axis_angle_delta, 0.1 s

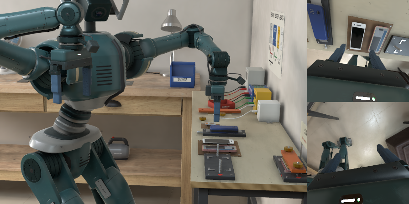R 261 -391 1097, 0 0 -100, 0 -100 0, 110. L 384 292 912, -1 -1 -100, 36 -93 1, 73. Base. Camera 1087 -1418 1362, -48 85 -21, 87 50 1

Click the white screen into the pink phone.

right position: 0.0 0.0 0.0
left position: -0.1 0.5 -2.2; rotation: 0.11 -0.02 0.99 3.2
base: 0.0 0.0 0.0
